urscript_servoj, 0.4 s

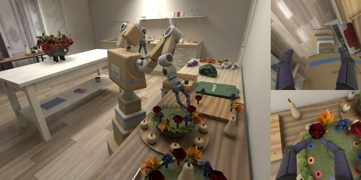R joints 153 24 74 137 45 -14 -100, 58 -682 173, 11 -61 -78, -98 -18 0, 22, tips 0 -20 146, 0 19 146. L joints 153 17 -93 110 -82 60 -84, 250 131 315, 0 0 -100, 0 -100 0, 126, tips 0 75 146, 0 -74 147. Torso joints 433. Base. Camera -580 -1238 648, 43 80 -42, 87 -48 -4
servoj([2.6749, 0.4106, 1.2839, 2.3915, 0.7875, -0.2458, -1.7500]) # right
rq_move(210) # right
set_thumb([0.000, -0.020, 0.146]) # right
set_index([0.000, 0.019, 0.146]) # right
servoj([2.6778, 0.2945, -1.6311, 1.9181, -1.4226, 1.0439, -1.4660]) # left
rq_move(0) # left
set_thumb([0.000, 0.075, 0.146]) # left
set_index([0.000, -0.074, 0.147]) # left
set_torso([0.433])
set_base([0.000, 0.000, 0.0000])

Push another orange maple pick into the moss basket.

servoj([2.6565, 0.2944, 1.3349, 2.3160, 0.8575, -0.1441, -1.7800]) # right
rq_move(209) # right
servoj([2.6775, 0.2913, -1.6312, 1.9151, -1.4221, 1.0435, -1.4655]) # left
set_base([0.000, 0.000, -0.0002])
